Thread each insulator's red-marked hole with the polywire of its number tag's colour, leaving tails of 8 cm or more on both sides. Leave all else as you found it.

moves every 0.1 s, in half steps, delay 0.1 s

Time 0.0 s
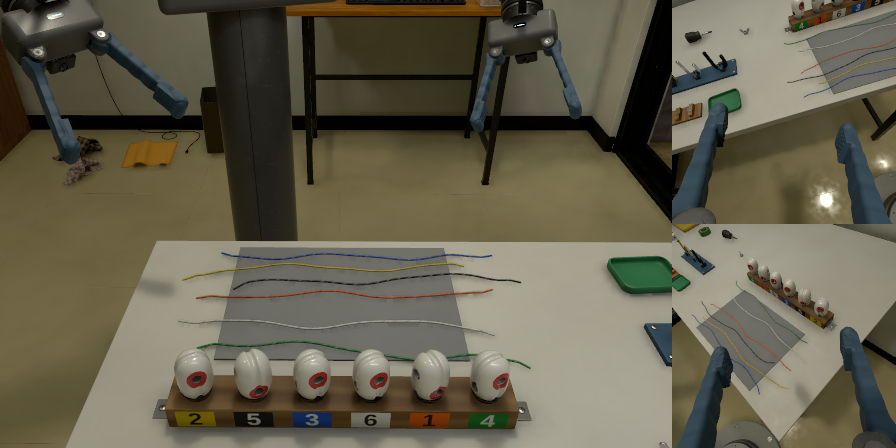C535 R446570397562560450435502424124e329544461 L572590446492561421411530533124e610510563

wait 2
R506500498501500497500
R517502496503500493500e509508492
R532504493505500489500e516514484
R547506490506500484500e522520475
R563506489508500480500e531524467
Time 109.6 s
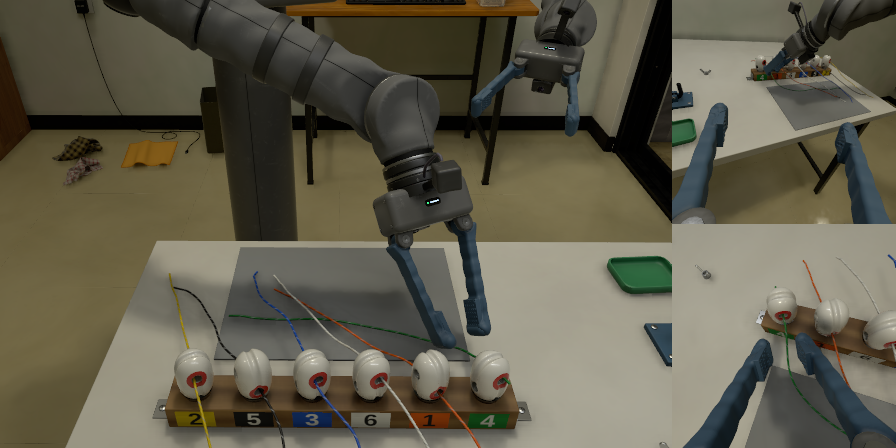C535 R536615362532573440412500453028e441532422 L571589446454527416412500548124e606531574

R466526540496454498500
R462524537499454498500
R460522537500454500500
R455522537502454499500
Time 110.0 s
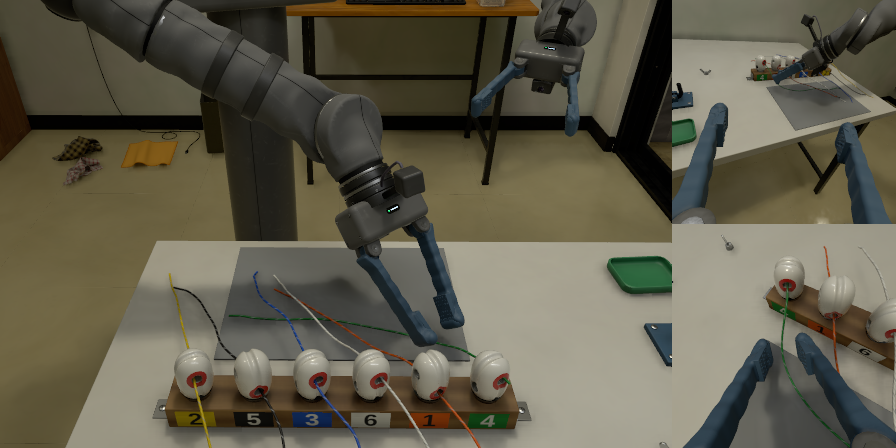C535 R532619367545571446424499435028e431532418 L571589446454527416412500548124e606531574

R454522536502452499500
R454520536502454499500
R457518533500458500500
R466514528500466500500
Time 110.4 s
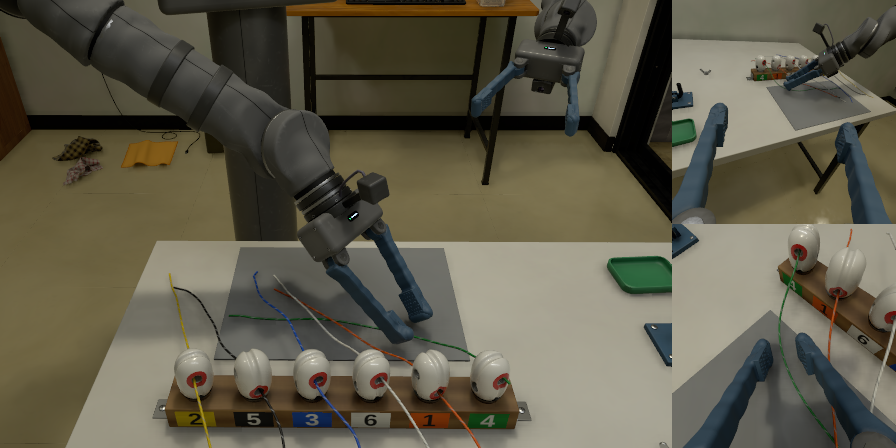C535 R524623374559570461445500417028e417530415 L571589446454527416412500548124e606531574

R475512520502474499500
R483508511
hold
hold
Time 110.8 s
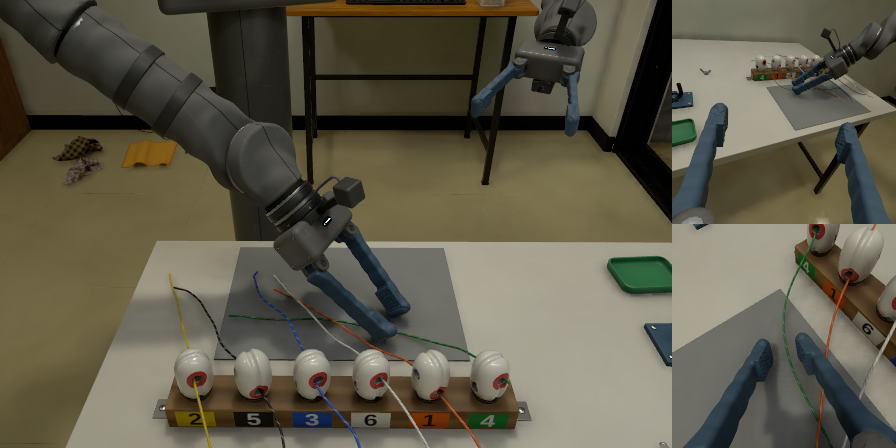C535 R520624377564570469457500410028e413528414 L571589446454527416412500548124e606531574

hold
hold
R512500492501508502500
R523500484501518502500
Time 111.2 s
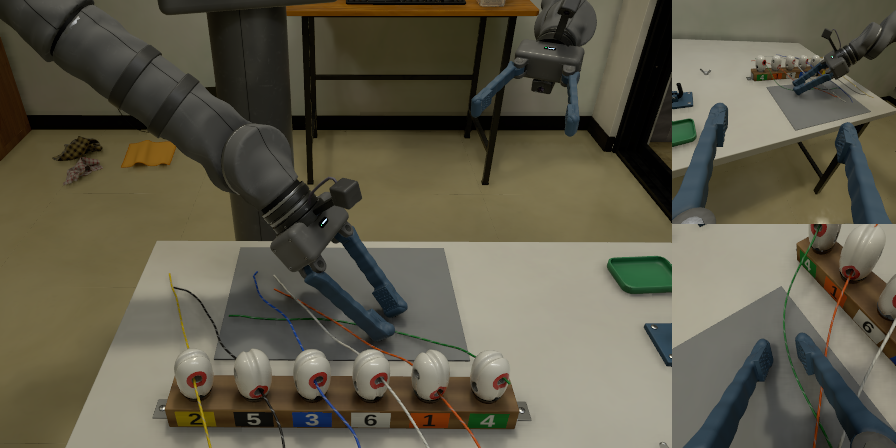C535 R520624377564570469456500410028e414528414 L570589446454527416412500548124e606531574

R538500477498532501500
R546502472498542501500
R550502466500546500500
R550500466500546500500
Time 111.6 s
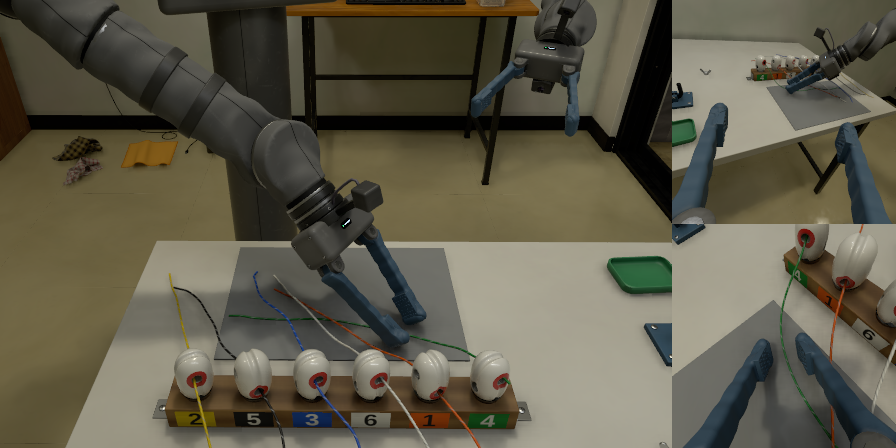C535 R525624373558571459443500418028e419531415 L570589446454527416412500548124e606531574

R541502472500538500500
R530502480498530501500
R518500488
hold
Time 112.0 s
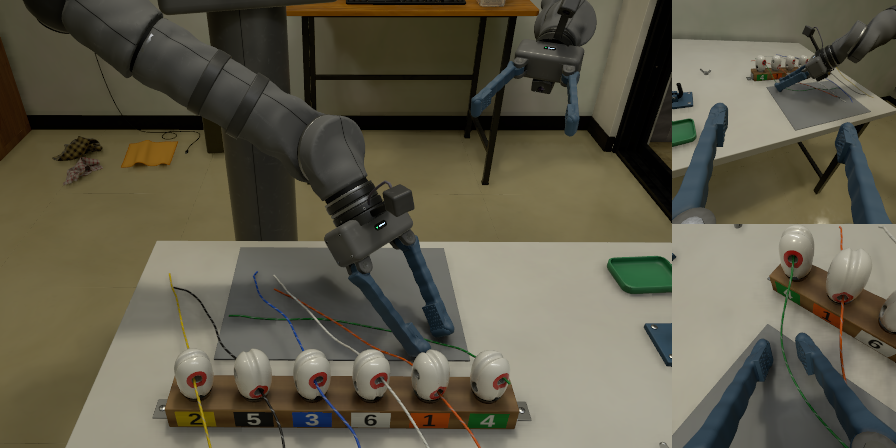C535 R531625369548571449427500431028e429536418 L570589446454527416412500548124e606531574

R503500498499504498500
R501500497
hold
hold
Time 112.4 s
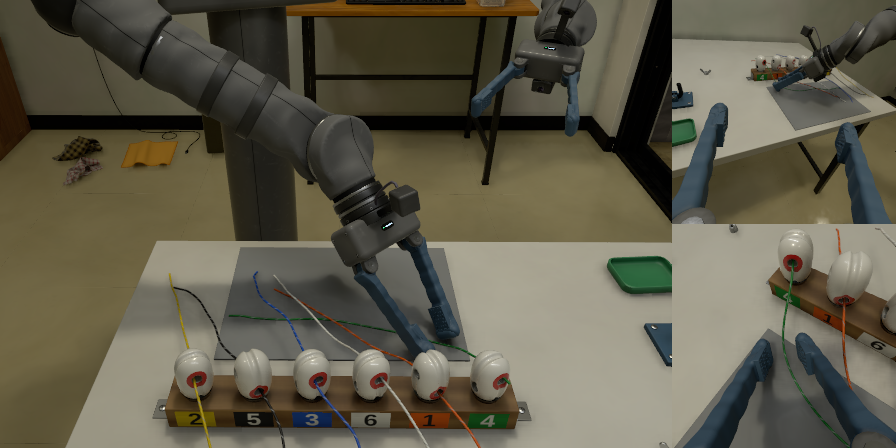C535 R532625368547571447425500433028e431537419 L571589446454527416412500548124e606531574

R500502500500500500472
hold
hold
R500500500
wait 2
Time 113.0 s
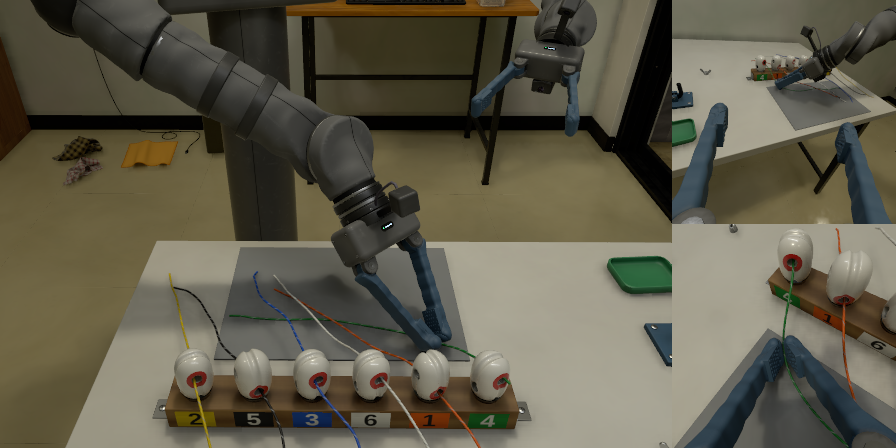C535 R532625368547571447425500433000e431537419 L571589446454527416412500548124e606531574

R501498497
R505488487501506502500
R514478474504510502500
R519468463506516506500
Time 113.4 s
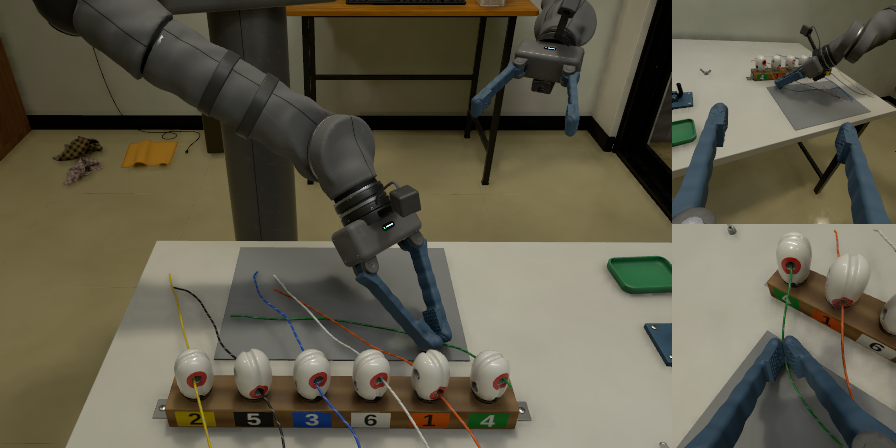C535 R533624367546571447424500434000e431537419 L570589446454527416412500548124e606531574

R521464457506518506500
R522464454506520506500
R522468454506520506500
R521472457506520506500
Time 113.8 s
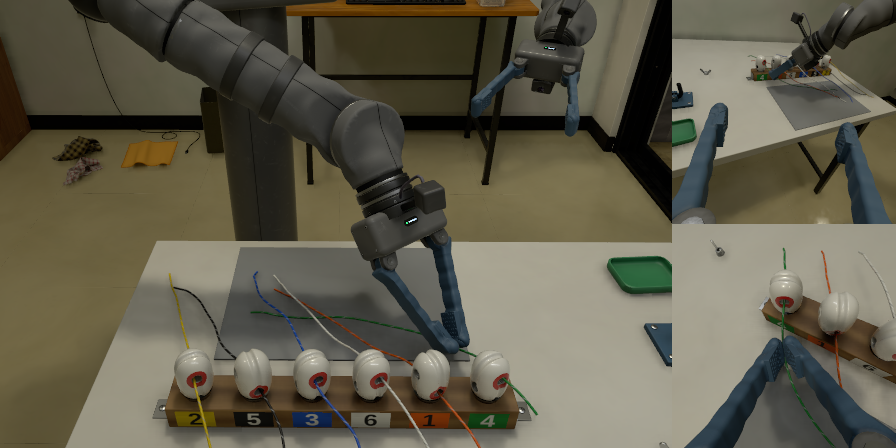C535 R536619360539574445418500442000e439533421 L571589446454527416412500548124e606531574

R519476463505520504500
R512484475504514502500
hold
hold
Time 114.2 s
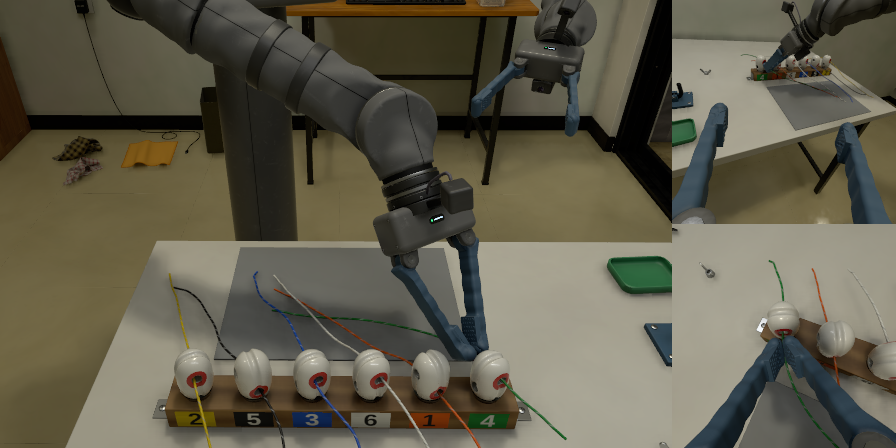C535 R538615355532577444413500450000e447534425 L571589446454527416412500548124e606531574

R502500499
hold
hold
hold
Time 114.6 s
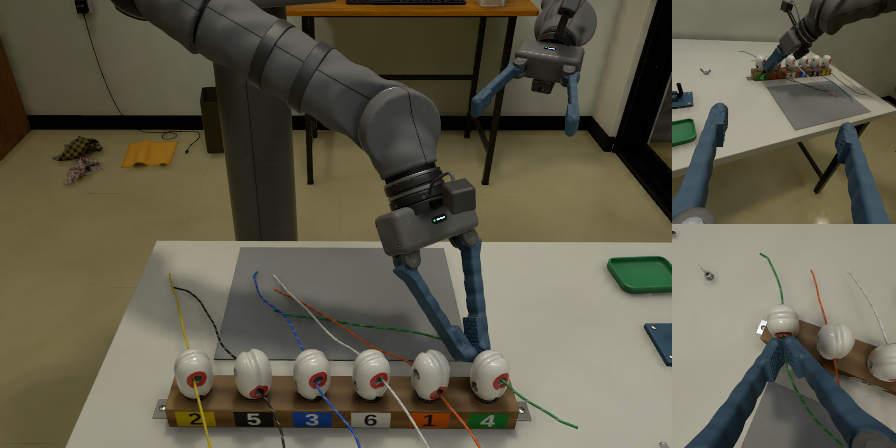C535 R539615354532577444413500451000e448534425 L571589446454527416412500548124e606531574

hold
R500500500500500500528
hold
hold
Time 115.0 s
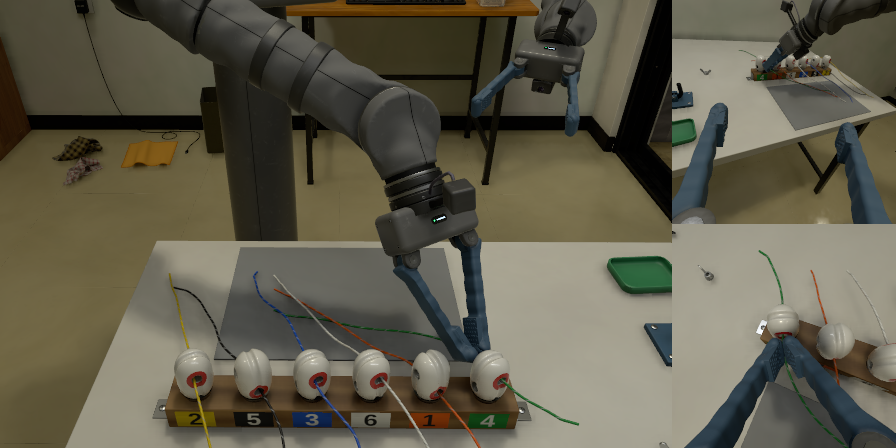C535 R539615354532577444413500451000e448534425 L571589446454527416412500548124e606531574

hold
hold
hold
hold
R496504505497494499500
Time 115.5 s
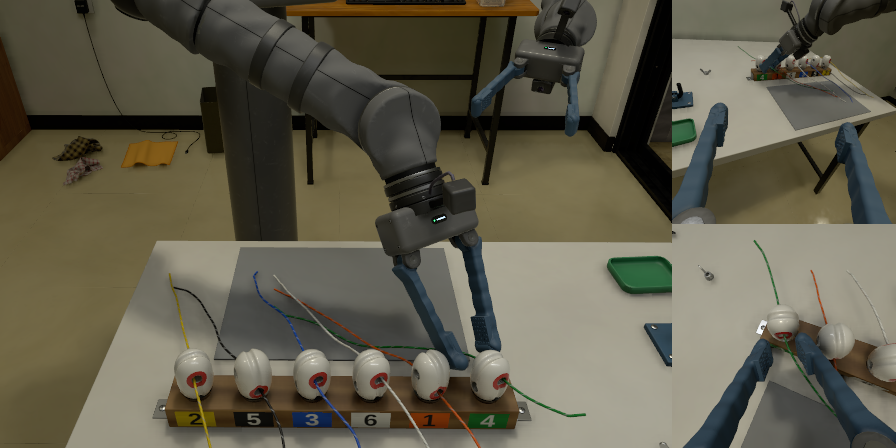C535 R539615354532577444413500451028e448534425 L571589446454527416412500548124e606531574

R491508511496486498500
R483514518495476496500
R478518522494468494500
R479520526493464493500e431492469
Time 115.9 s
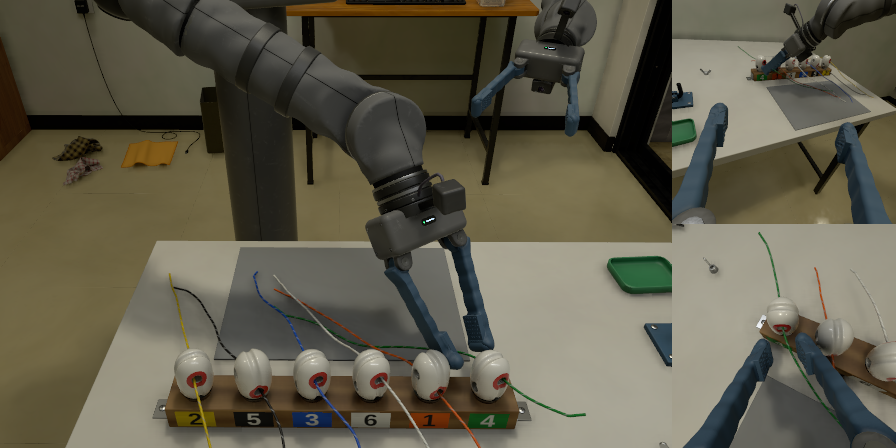C535 R537617357539574446419500442028e442533422 L571589446454527416412500548124e606531574

R479518526493466493500
R482514524496470493500
R486512519497478495500
R491508511
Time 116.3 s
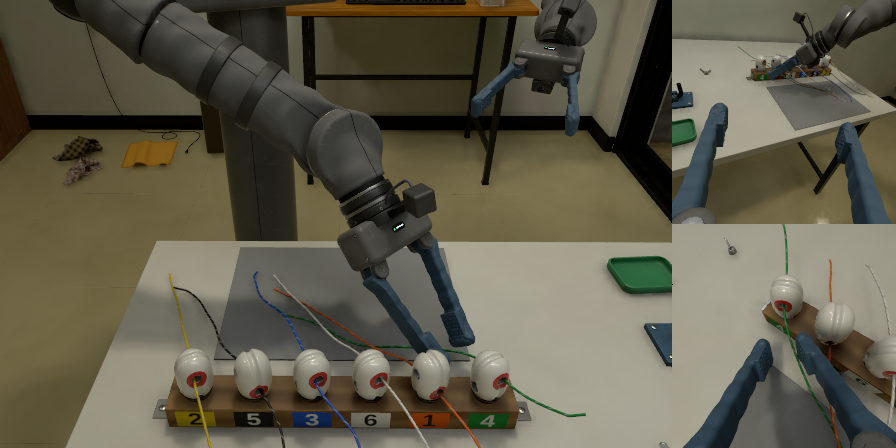C535 R534619360550571450430500429028e433533419 L571589446454527416412500548124e606531574

hold
R499500503500496500500
hold
hold
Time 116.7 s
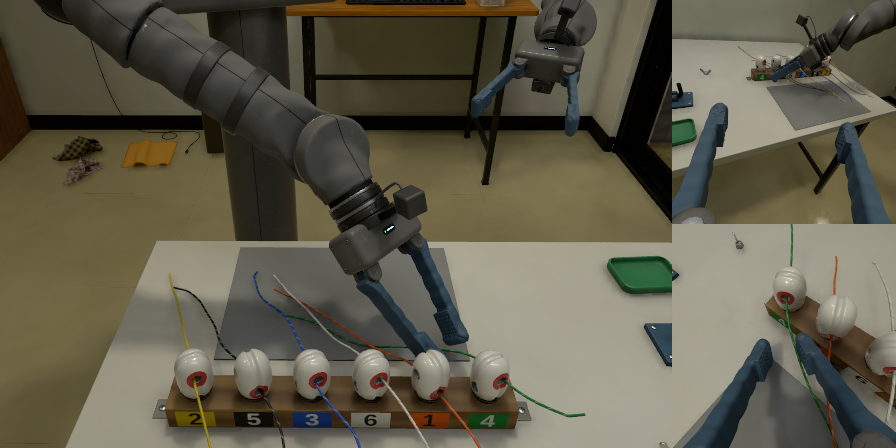C535 R533620361552571452432500427028e431533418 L571589446454527416412500548124e606531574

hold
R500500500500500500472
hold
hold
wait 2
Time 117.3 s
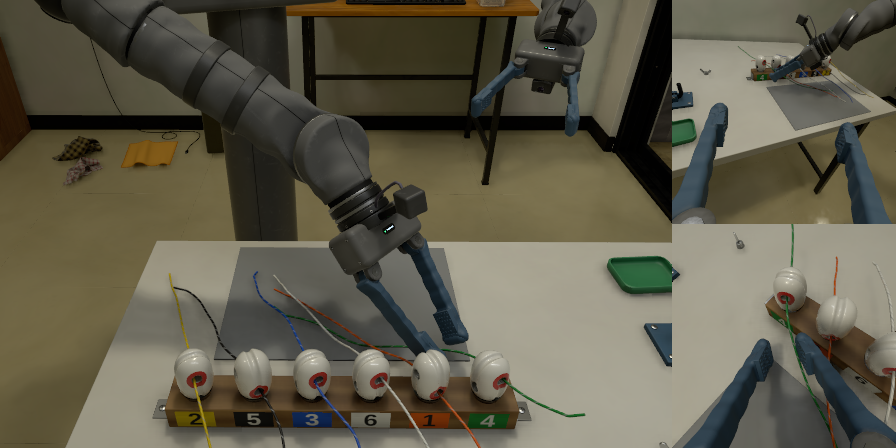C535 R533619361552571452432500427010e431533418 L571589446454527416412500548124e606531574

hold
R501500497500502500500
R508494490502508503500
R514486481505516504500
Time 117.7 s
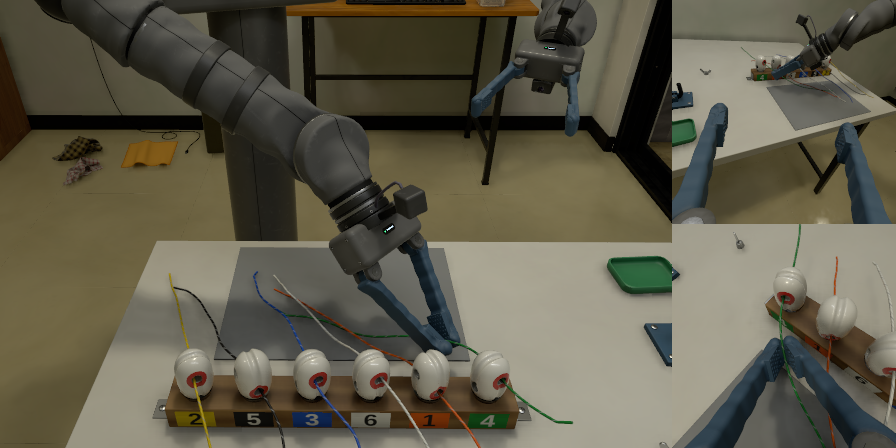C535 R533619361552571452432500427000e431533418 L571589446454527416412500548124e606531574

R523478473507526507500
R525476469508530509500
R523480473508530509500
R517484479507524507500
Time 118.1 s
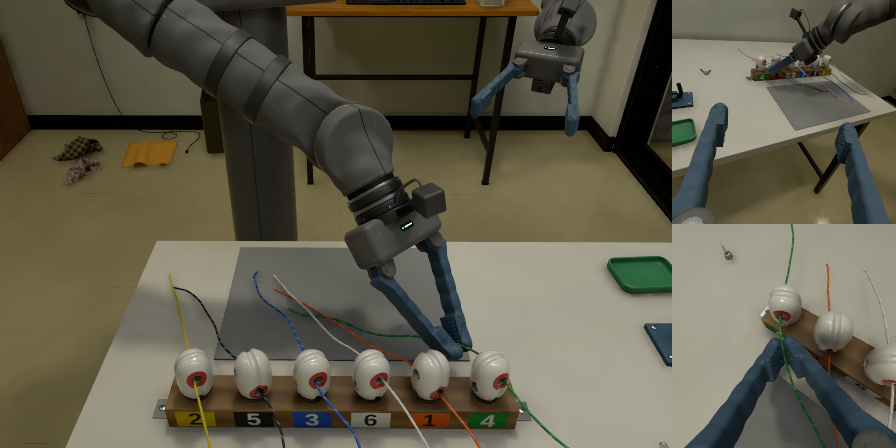C535 R536617357544574449424500435000e439531421 L570589446454527416412500548124e606531574

R511492488505516504500
hold
hold
hold
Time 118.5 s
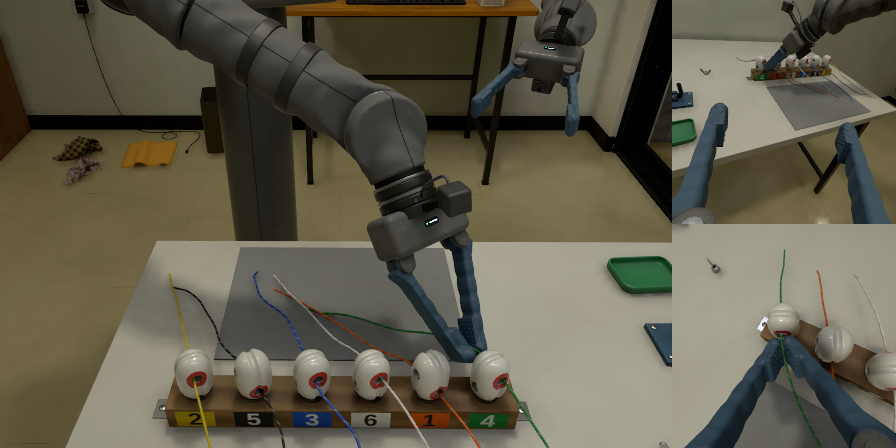C535 R538615355536577447418500443000e446532424 L571589446454527416412500548124e606531574

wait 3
R499500498500500500540
hold
hold
R500500500
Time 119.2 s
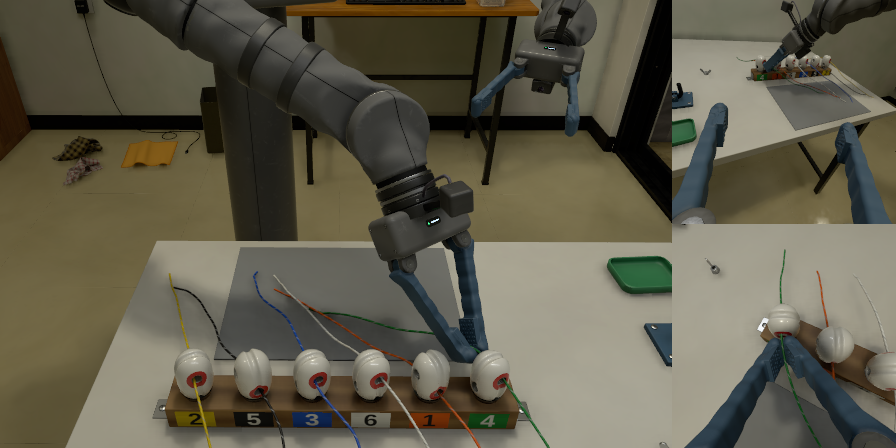C535 R538615354536577447417500444000e446532424 L571589446454527416412500548124e606531574

hold
hold
R498498501
R494484509
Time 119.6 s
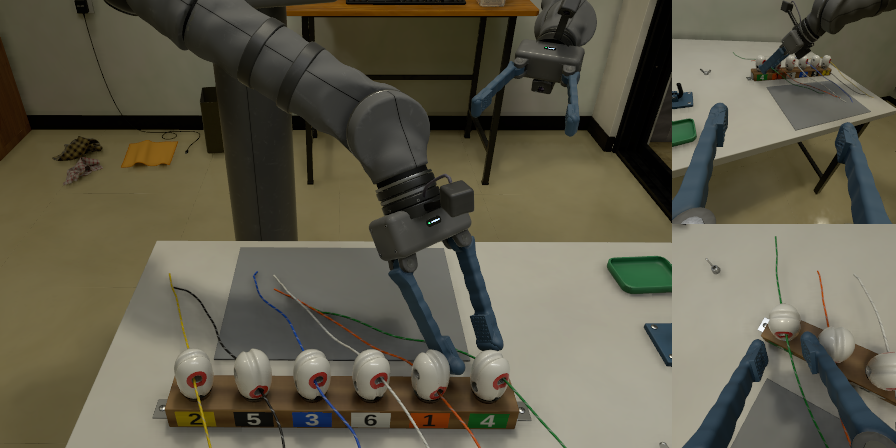C535 R538615355536577447417500444040e447532424 L571589446454527416412500548124e606531574

R487464523
R475442538497504499500
R461426550495510496500
R444420557492518496500
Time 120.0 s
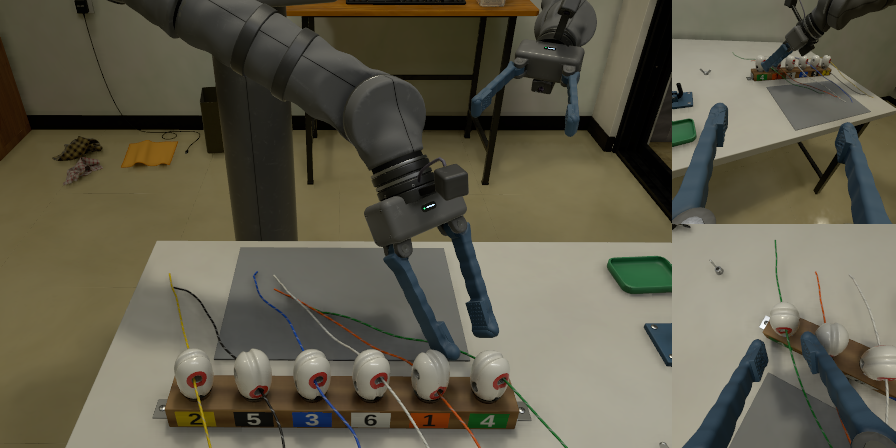C535 R536609358536576446417500445040e440523421 L571589446454527416412500548124e606531574

R432418560488524493500
R426420562487528495500e448414487
R422422560486530493500e457420493
R424426556486528493500
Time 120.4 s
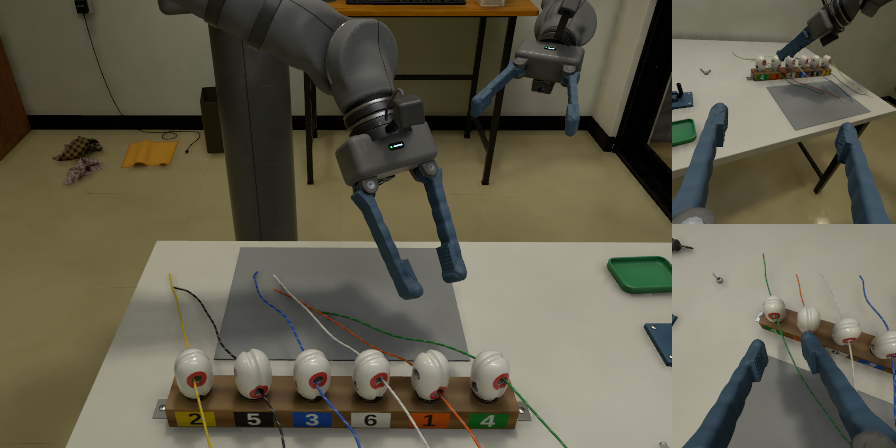C535 R527598367532572438411500454040e433513418 L571589446454527416412500548124e606531574

R429432552487528495500
R443444544489522495500
R457458533492518498500
R475474520
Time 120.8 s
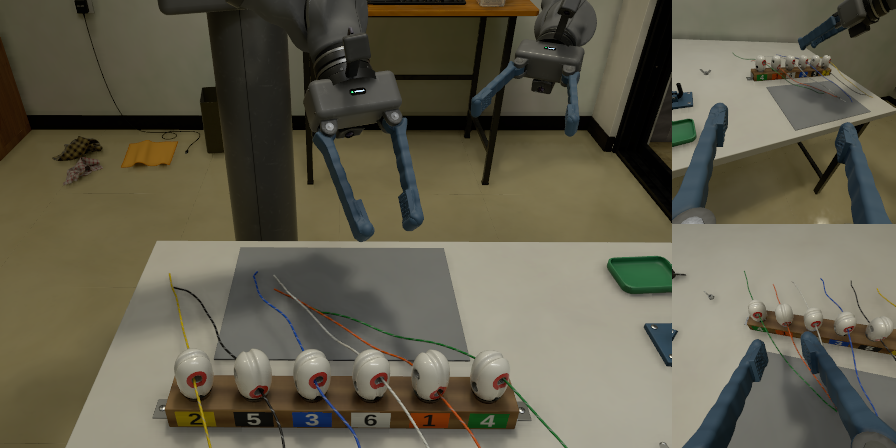C535 R515586376524565428405500468040e427501418 L571589446454527416412500548124e606531574

R487488509
hold
hold
hold
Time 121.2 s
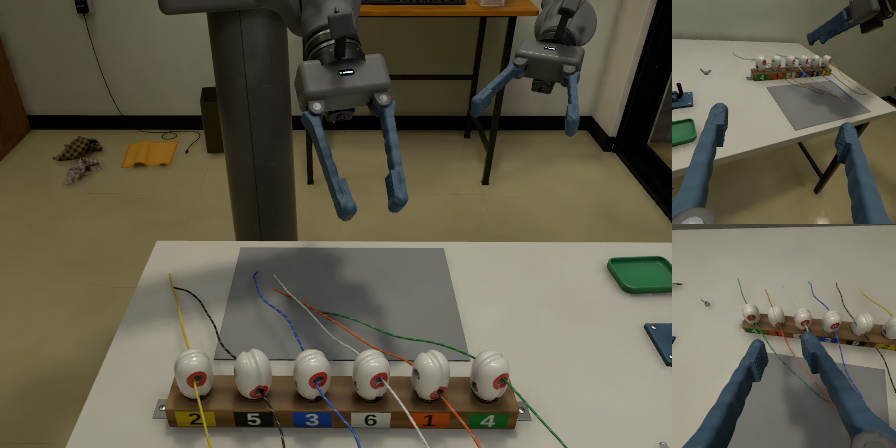C535 R513583378522564426404500472040e427500418 L571589446454527416412500548124e606531574

hold
hold
hold
hold
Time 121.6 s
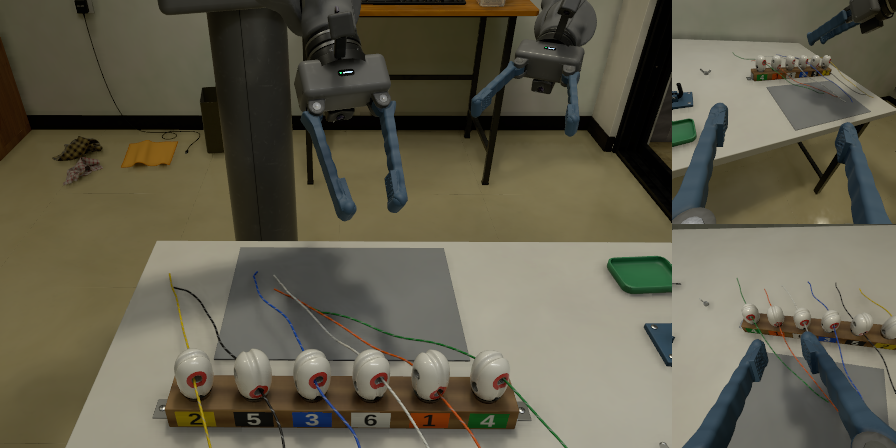C535 R512583378521564426404500472040e427500418 L571589446454527416412500548124e606531574

hold
hold
hold
hold
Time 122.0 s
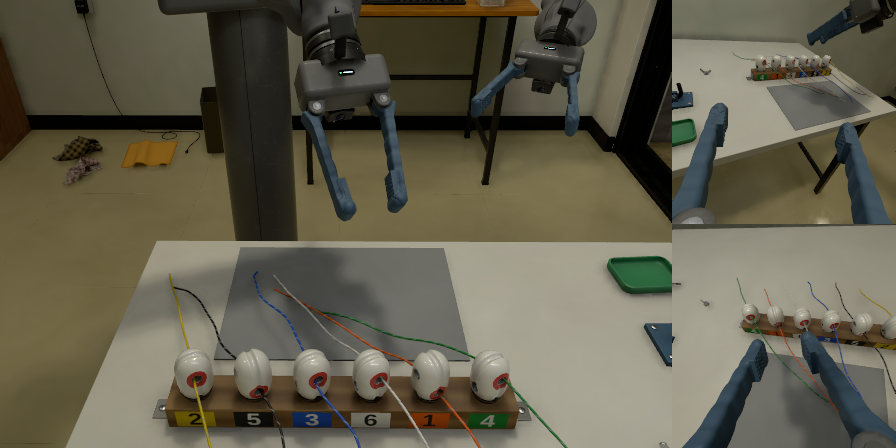C535 R513583378521564426404500472040e427500418 L571589446454527416412500548124e606531574

done
